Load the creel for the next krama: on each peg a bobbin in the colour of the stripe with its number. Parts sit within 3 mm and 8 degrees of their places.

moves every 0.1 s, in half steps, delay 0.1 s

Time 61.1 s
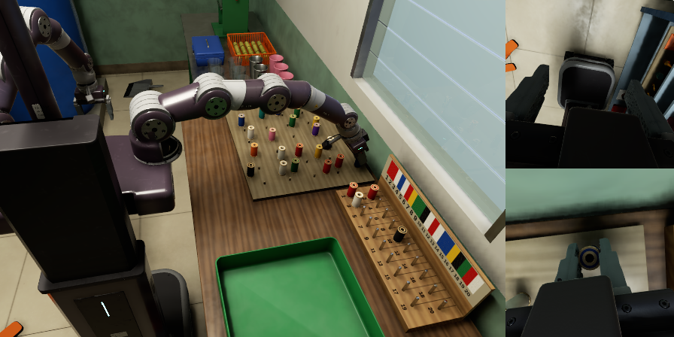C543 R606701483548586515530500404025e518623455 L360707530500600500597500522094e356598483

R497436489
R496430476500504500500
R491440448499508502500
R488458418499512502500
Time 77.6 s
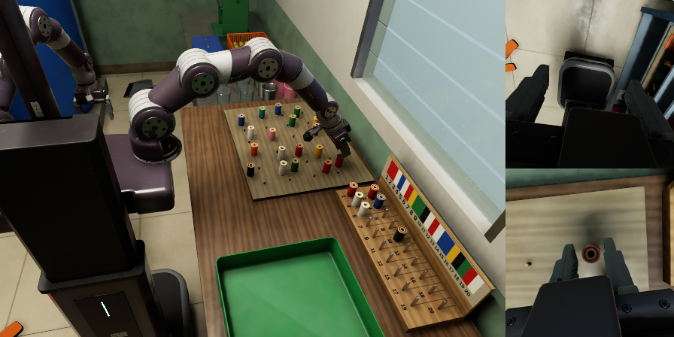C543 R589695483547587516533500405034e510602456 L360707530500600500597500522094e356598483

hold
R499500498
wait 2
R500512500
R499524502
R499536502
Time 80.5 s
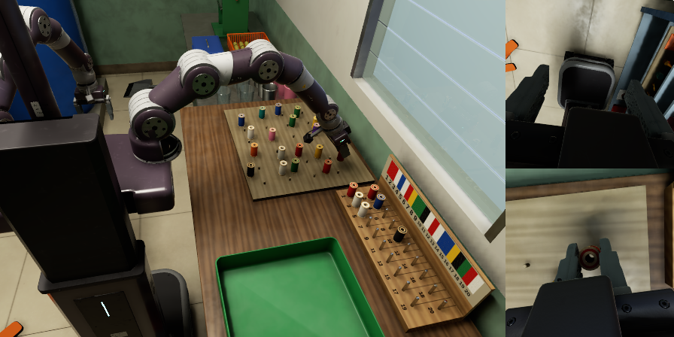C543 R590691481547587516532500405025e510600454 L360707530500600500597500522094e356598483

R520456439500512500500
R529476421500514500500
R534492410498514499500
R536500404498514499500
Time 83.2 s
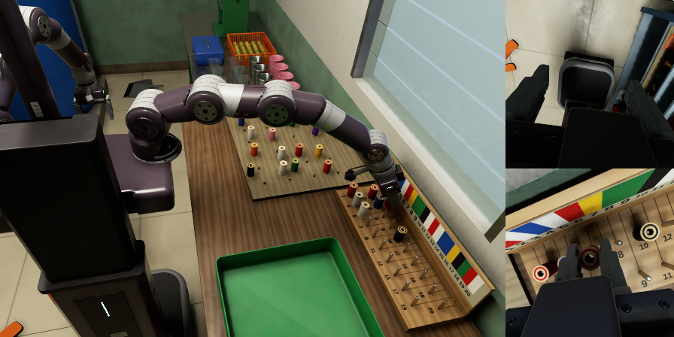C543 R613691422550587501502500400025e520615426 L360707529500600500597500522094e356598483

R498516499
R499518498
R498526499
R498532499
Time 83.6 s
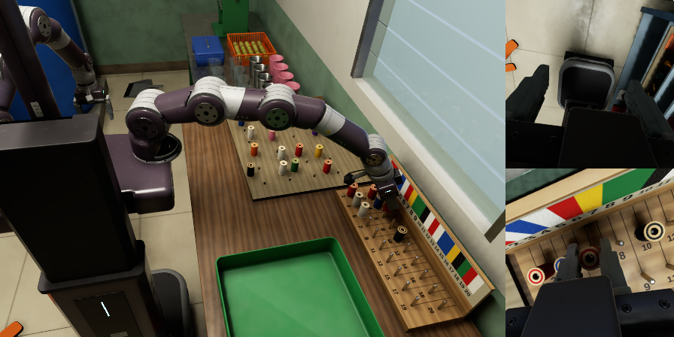C543 R613695422550587501502500400025e521618426 L360707529500600500597500522094e356598483

R498532499
R498530499
R498522499
R498514499
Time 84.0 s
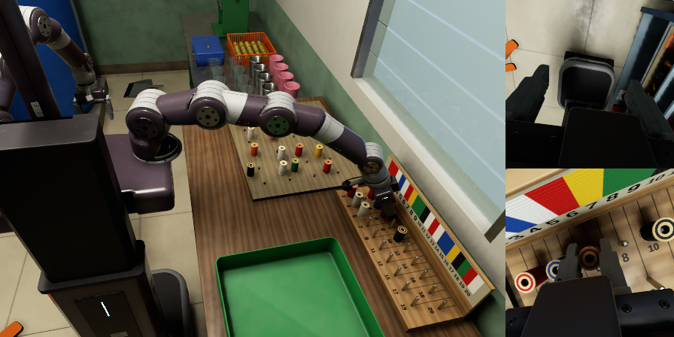C543 R613702422550587501502500400025e521623426 L360707529500600500597500522094e356598483

R498506499
hold
hold
R499500498500500500510
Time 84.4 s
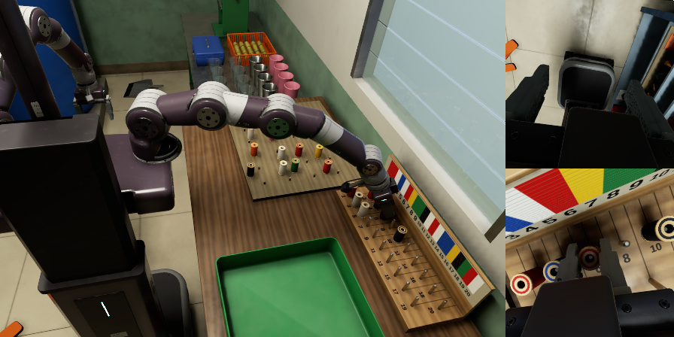C543 R613702422550587501502500400025e521624426 L360707529500600500597500522094e356598483

R499500498500500500504
hold
hold
R498494499
R498484499
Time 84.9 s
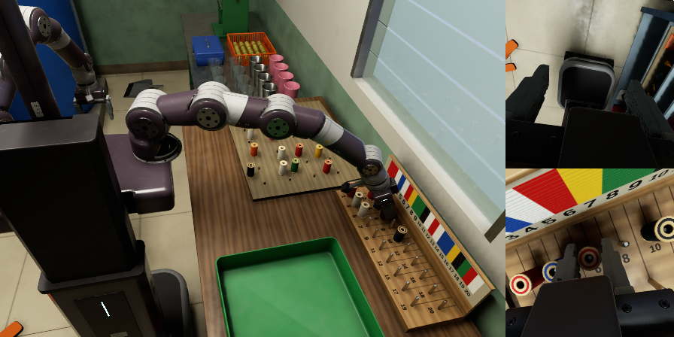C543 R613702422550587501502500400029e521623426 L360707529500600500597500522094e356598483

R498472499
R498458499
R494454509500498500500
R491456527500496500500
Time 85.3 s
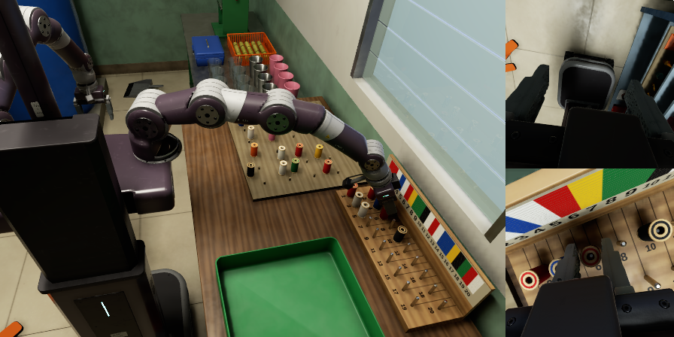C543 R613695422550587501502500400029e520617426 L360707529500600500597500522094e356598483

R482470553500492500505
R473486580499486502500
R468494597499484502500
R467498603500484500500
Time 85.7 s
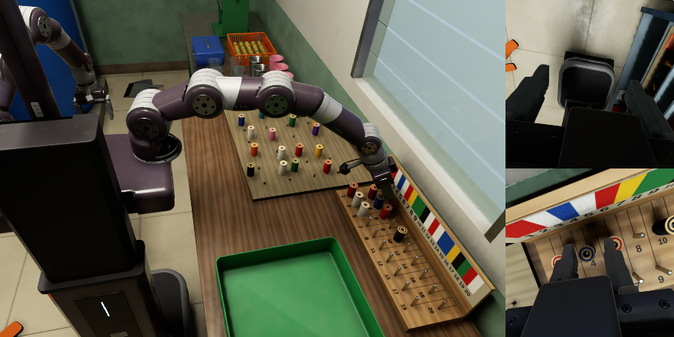C543 R608689438549587505511499401034e518608434 L360707529500600500597500522094e356598483

R466500605500484500500
R466500605500482500500
R467500603500482500500
R467500603500482500500
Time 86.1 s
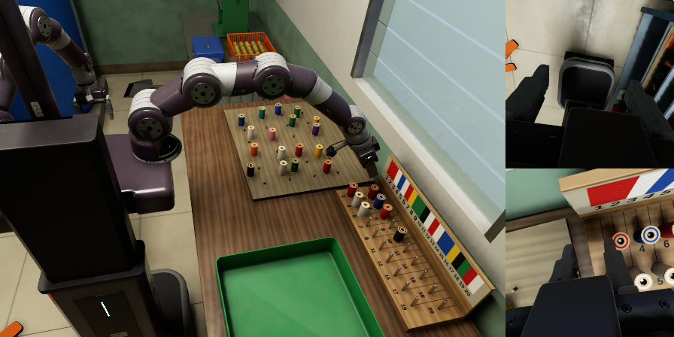C543 R602689458549587510522499402034e514603445 L360707530500600500597500522094e356598483

R465502602502484501500
R465500602502484501500
R467500603502482501500
R466500605502482501500
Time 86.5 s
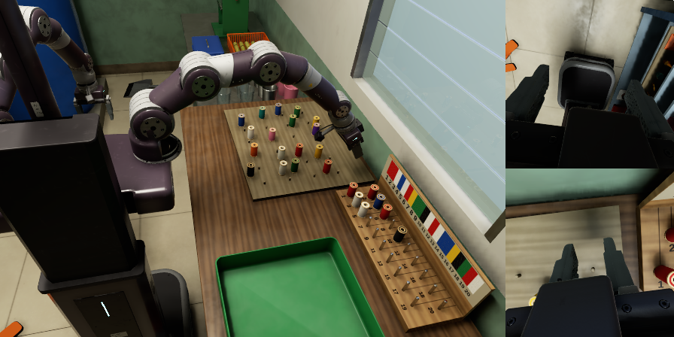C543 R594689481547587516533499406034e511602455 L360707530500600500597500522094e356598483

R467500603502482501500
R467500603502482501500
R467500603502482501500
R467502603500482500500
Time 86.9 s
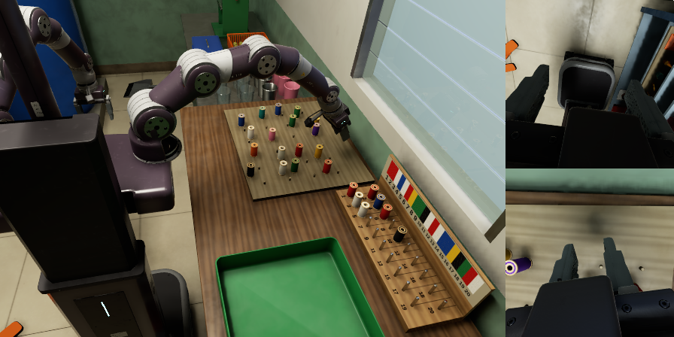C543 R587689504545587522546500411034e508604466 L360707530500600500597500522094e356598483

R467510603500482500500
R468518599502484501500
R466524597502484501500
R471522587502486499500
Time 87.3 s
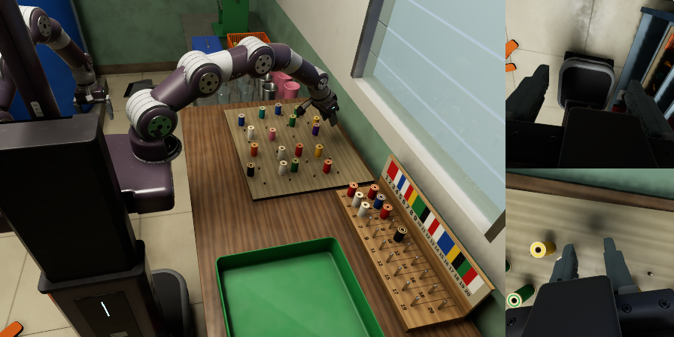C543 R580692526541587528556500417034e505612476 L360707530500600500597500522094e356598483

R477516572502488499500
R482510553502490501500
R489504532
hold
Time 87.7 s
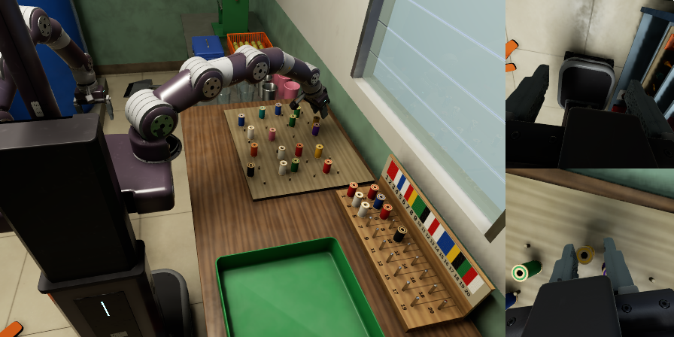C543 R576695541539587531563500422034e504620482 L360707530500600500597500522094e356598483

R498500499501498498500
hold
hold
R499510498
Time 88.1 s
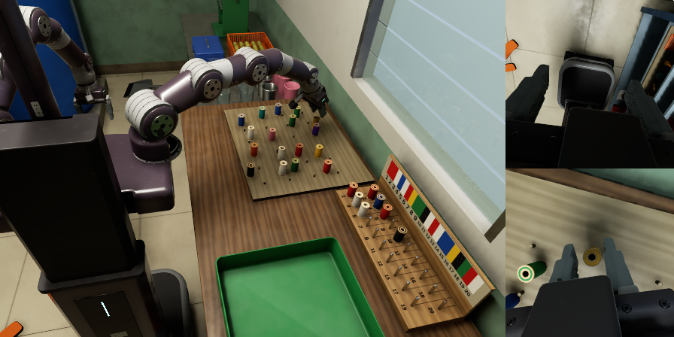C543 R576695541539587532564500423034e503620482 L360707530500600500597500522094e356598483

R498522499
R498532499
R499538498
R499534498
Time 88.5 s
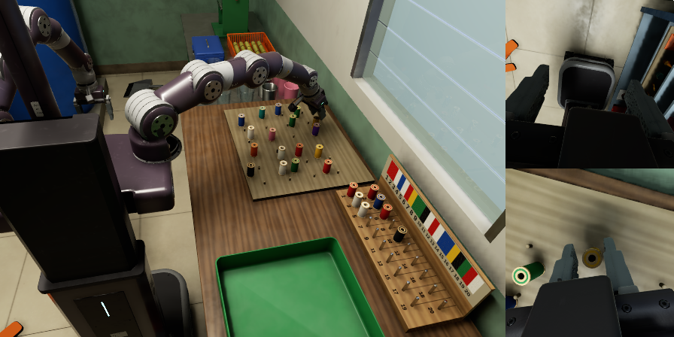C543 R575702541539587532564500423034e504625482 L360707530500600500597500522094e356598483

R499524498
R499514498
R498506499
hold
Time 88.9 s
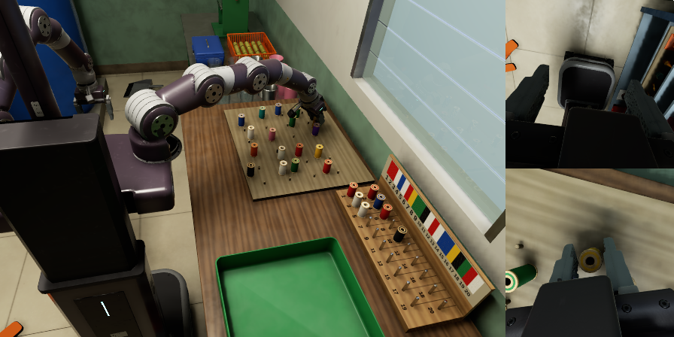C543 R575705541539587532564500423034e504628483 L360707530500600500597500522094e356598483

R499500498
R499500498500500500487
hold
hold
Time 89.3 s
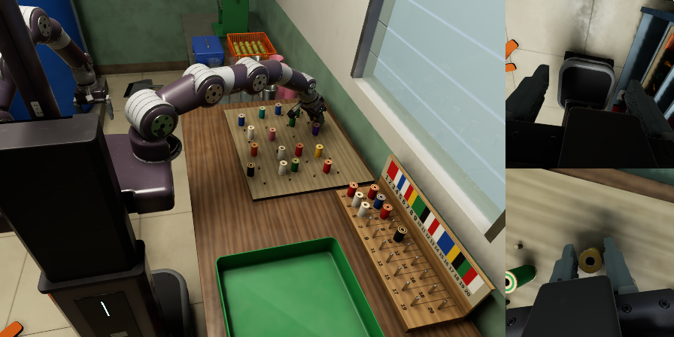C543 R575706541539587532564500423025e504628483 L360707530500600500597500522094e356598483

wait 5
R501498496
hold
hold
hold
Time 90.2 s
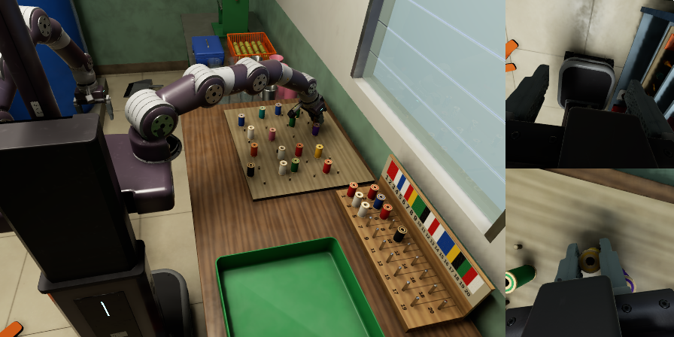C543 R576705541539587532564500423025e504628482 L360707530500600500597500522094e356598483

R499490498
R499476498
R499462498
R497450497
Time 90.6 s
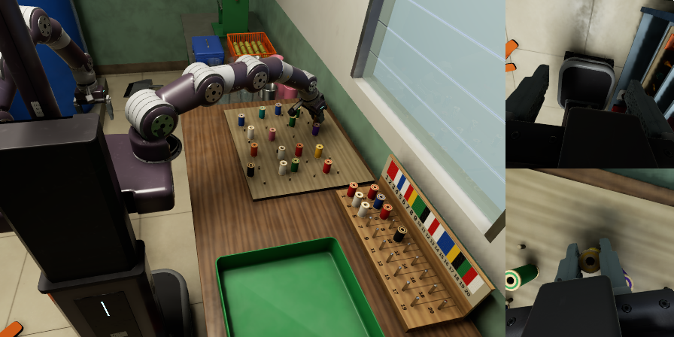C543 R576701541539586532564500423025e504624482 L360707530500600500597500522094e356598483

R499438489500502500500
R502432478499504502500
R506440452499506502500
R512458424500510500500
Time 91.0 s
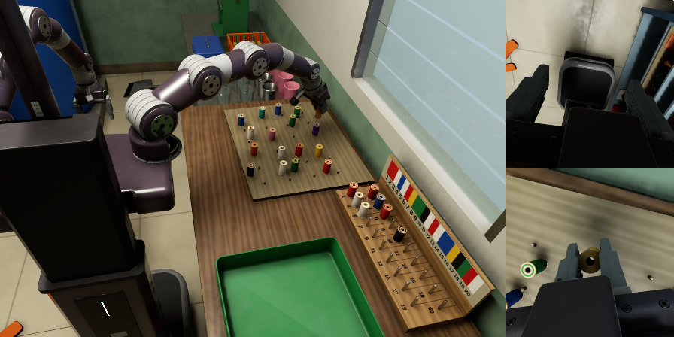C543 R576688536539587531562500421025e503612479 L360707530500600500597500522094e356598483

R515478405500512500500
R517492395499514502500
R518500391499516502500
R519502389500516500500
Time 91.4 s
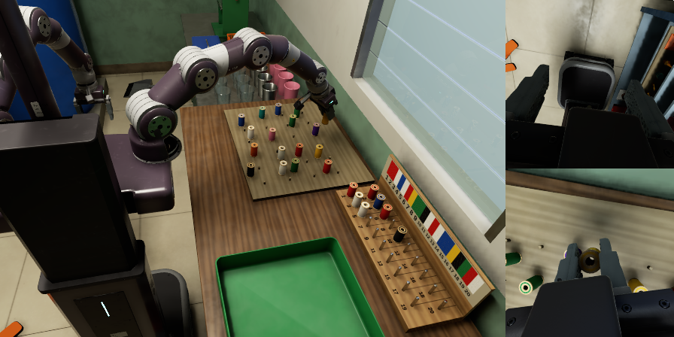C543 R580685515542587527553501415025e504601469 L360707530500600500597500522094e356598483

R518502391498516499500
R518500391498516499500
R518500391498516499500
R518502391498516501500
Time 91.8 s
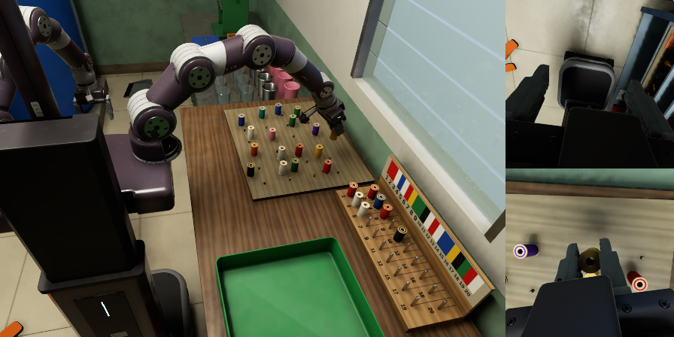C543 R585685492545586522543500410025e506595458 L360707530500600500597500522094e356598483

R518502393498516501500
R519502389498516499500
R518500391498516499500
R518500391500518500500
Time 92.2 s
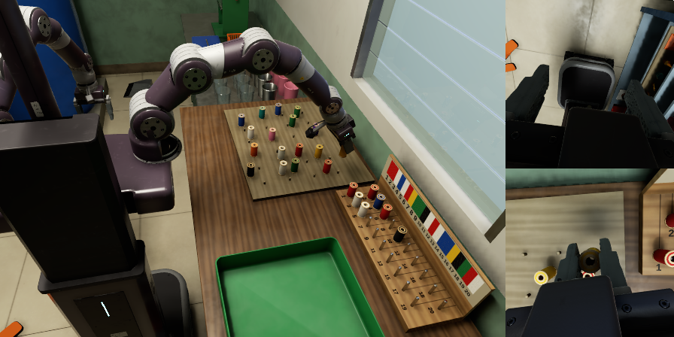C543 R590685466547587515531499405025e508594447 L360707530500600500597500522094e356598483

R518500393500518500500
R518500391498516499500
R518500393498516499500
R516502391500518500500
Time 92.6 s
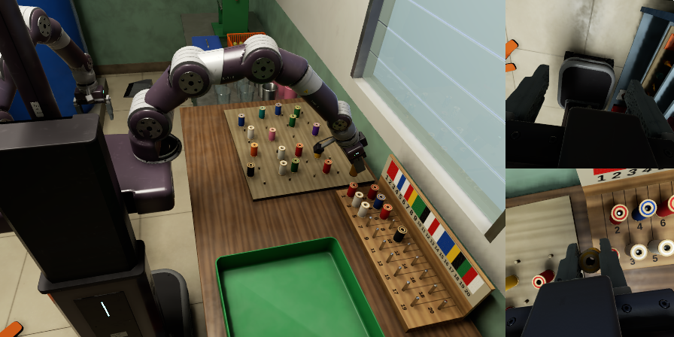C543 R593685446548587510521499402025e510594436 L360707530500600500597500522094e356598483

R516502392501518498500
R517502395501516498500
R515510403500516500500
R514516415500516500500
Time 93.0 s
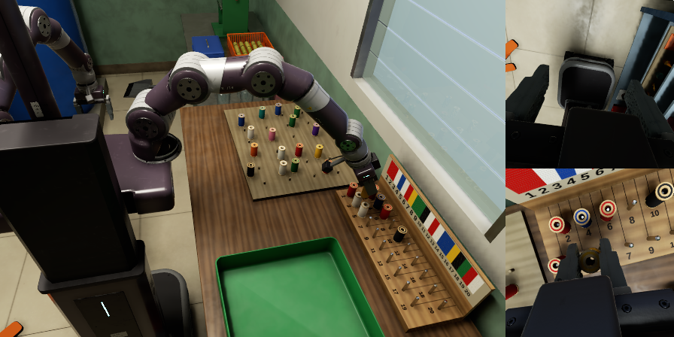C543 R597686423549587504508500400025e511597426 L360707529500600500597500522094e356598483

R511516435499512498500
R505510456499508498500
R502502478500504500500
hold
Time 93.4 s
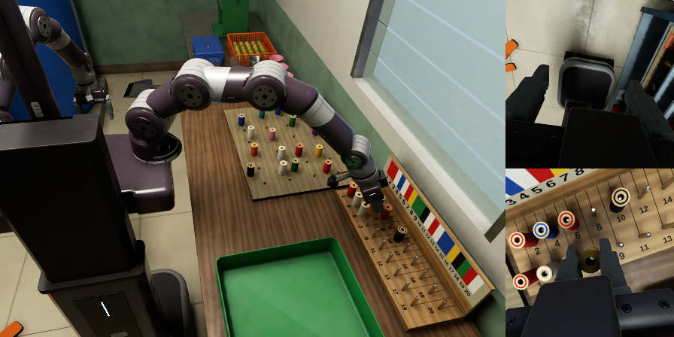C543 R599688413550587501502500400025e513601421 L360707529500600500597500522094e356598483

hold
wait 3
R498502501
hold
hold
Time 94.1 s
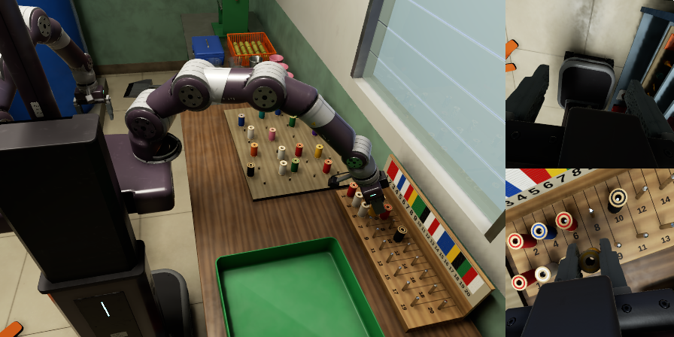C543 R599688413550587501502500400025e513601421 L360707529500600500597500522094e356598483

hold
R498506499
R498514499
R498516499
R498516499
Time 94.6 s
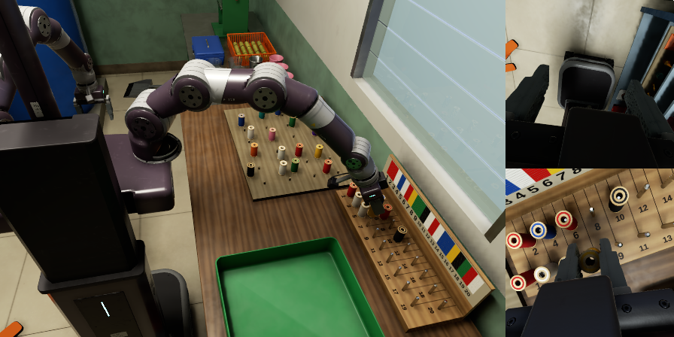C543 R599690413550587501502500400025e513602421 L360707529500600500597500522094e356598483

R498518499
R498520499
R498526499
R498532499
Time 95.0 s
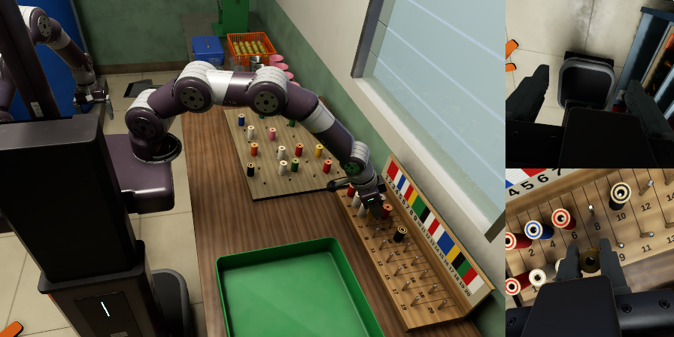C543 R599694413550587501502500400025e514605421 L360707529500600500597500522094e356598483

R498534499
R498530499
R498522499
R498514499
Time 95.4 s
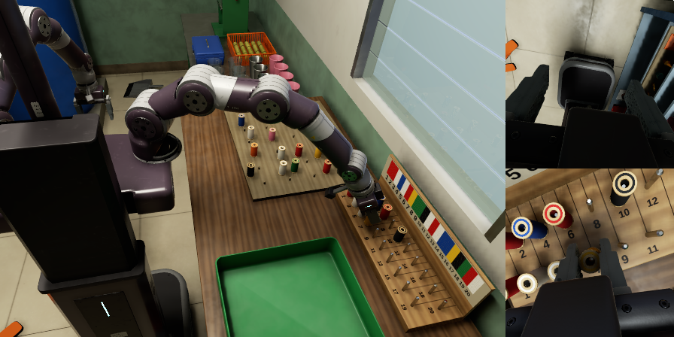C543 R599701413550587501502500400025e516610421 L360707529500600500597500522094e356598483

hold
hold
hold
R498500499500500500510
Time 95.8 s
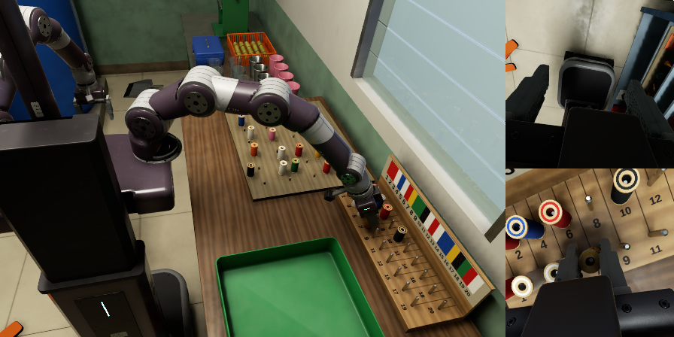C543 R599702413550587501502500400025e516610421 L360707529500600500597500522094e356598483

R498500499500500500504
R498498499
R498490499
R498478499
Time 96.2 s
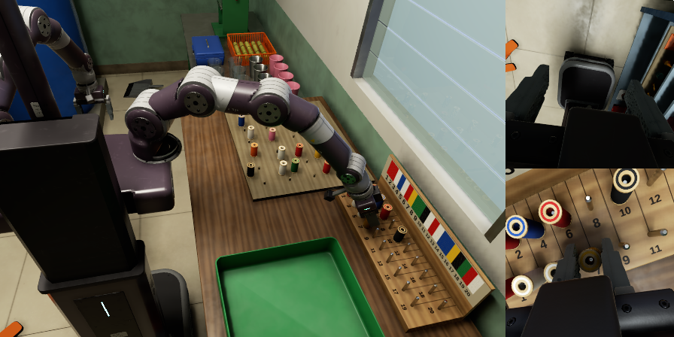C543 R599701413550587501502500400029e516610421 L360707529500600500597500522094e356598483

R498466499
R498456501
R493456517500496500500
R487462540498492499505
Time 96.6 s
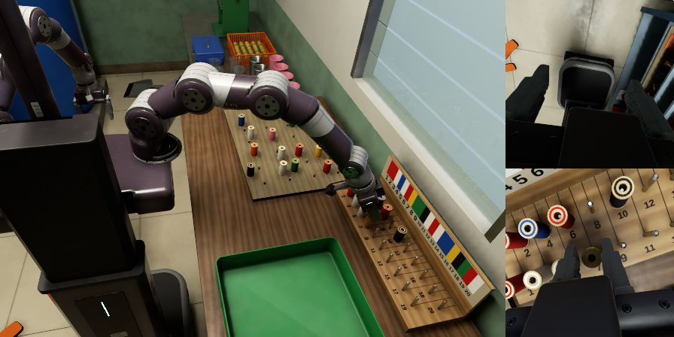C543 R599692415550587501503500400029e514603422 L360707529500600500597500522094e356598483

R478478569494490500500
R472490590491488502500
R469498601493486502500
R471500604496484501500
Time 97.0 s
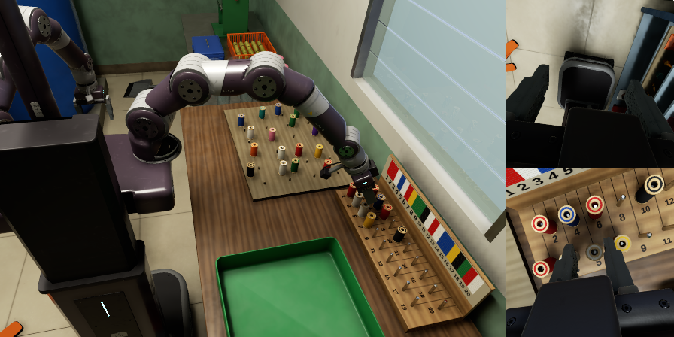C543 R594689430550587501510495401034e511596432 L360707530500600500597500522094e356598483

R471500604498482499500
R468500605502480501500
R468502607502480501500
R468500607502480501500
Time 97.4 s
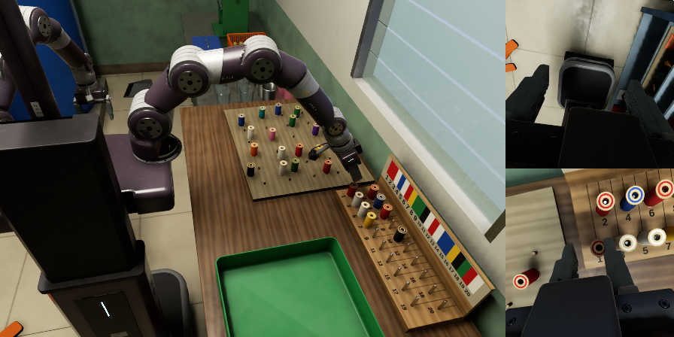C543 R588689453549587507524494403034e508593443 L360707530500600500597500522094e356598483

R468500607504482501500
R468500605504482501500
R468500607504480501500
R468500607504480501500
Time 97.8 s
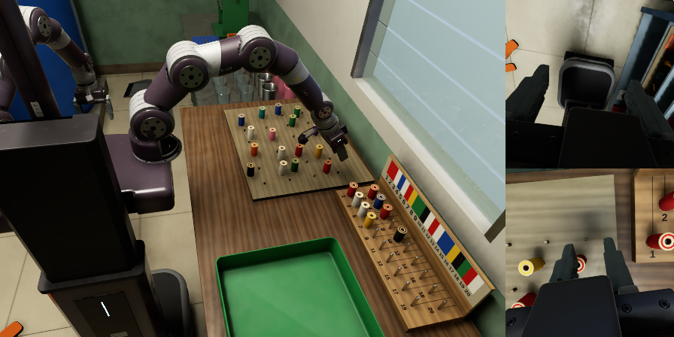C543 R581689476547587514537495407034e504593453 L360707530500600500597500522094e356598483

R468500607504482501500
R468500605502482501500
R470500608502482501500
R470502606504482501500
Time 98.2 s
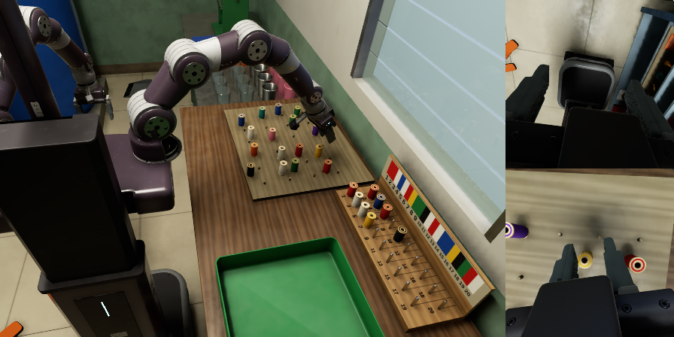C543 R574689499544587522549497413034e501595464 L360707530500600500597500522094e356598483

R468500607504482501500
R468500605504482501500
R468502607504482501500
R469504603502482501500
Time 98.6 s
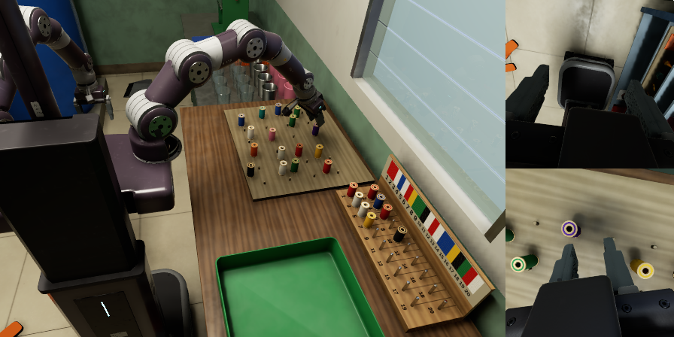C543 R567689523540587529560499420034e499599474 L360707530500600500597500522094e356598483

R469514603502484501500
R470522600504484499500
R471524594502484499500
R475520587502486501500
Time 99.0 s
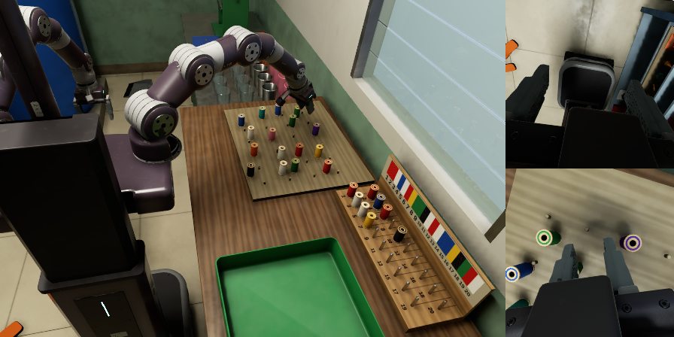C543 R561692545536587534569499428034e496610485 L360707530500600500597500522094e356598483

R481514565502490501500
R487508542502494501500
R492502521502496499500
hold
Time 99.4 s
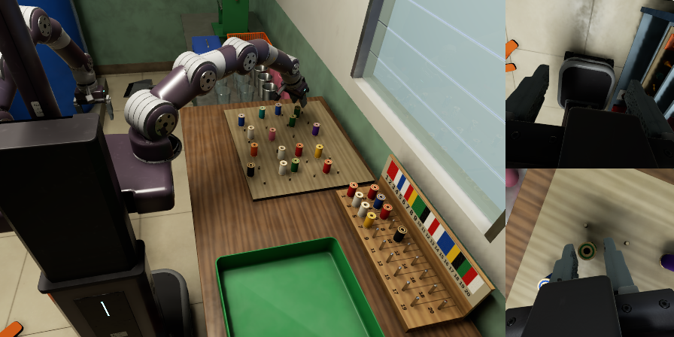C543 R557695558533587536574500433034e495618490 L360707530500600500597500522094e356598483

hold
hold
hold
hold
R501500496
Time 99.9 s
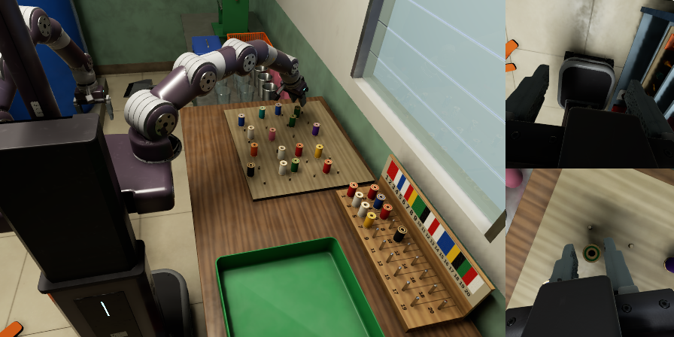C543 R557695558534586537574500433034e495618490 L360707530500600500597500522094e356598483

hold
hold
hold
R498510499
R500522500
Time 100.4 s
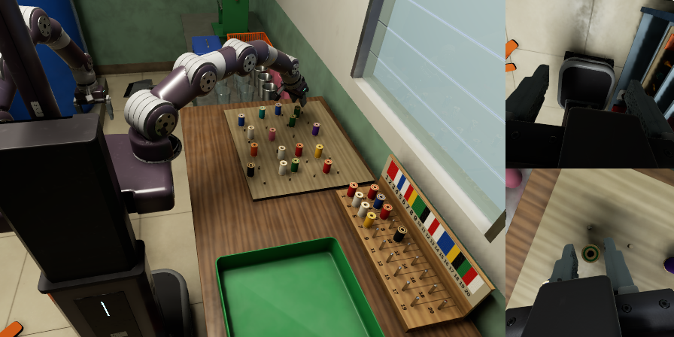C543 R557696558534586537574500433034e495618490 L360707530500600500597500522094e356598483

R500534500
R500538500
R499534498
R499524498
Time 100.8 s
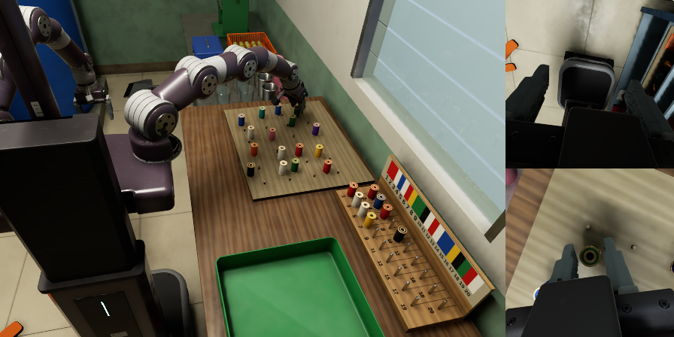C543 R557703559534586537574500433034e496625490 L360707530500600500597500522094e356598483

R499514498
R499508498
hold
hold
